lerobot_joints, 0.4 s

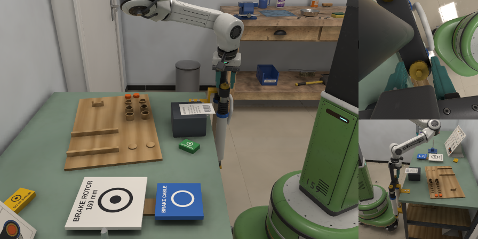R joints 40 73 122 121 -47 -65 -50, 239 -308 107, -14 -19 -97, -82 57 0, 41. Torso joints 596. Base. Camera 840 590 558, -36 -79 -49, -91 42 0
{"j1.pos": 39.5, "j2.pos": 72.6, "j3.pos": 121.9, "j4.pos": 121.3, "j5.pos": -46.7, "j6.pos": -64.5, "j7.pos": -49.7, "grip.pos": 44, "t1.pos": 595.7, "forward.pos": 0.0, "left.pos": 0.0, "turn_left.pos": 0.0}

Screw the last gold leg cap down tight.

{"j1.pos": 36.1, "j2.pos": 57.1, "j3.pos": 113.6, "j4.pos": 122.1, "j5.pos": -36.4, "j6.pos": -90.2, "j7.pos": -89.7, "grip.pos": 44, "t1.pos": 596.3, "forward.pos": 0.0, "left.pos": 0.0, "turn_left.pos": 0.0}
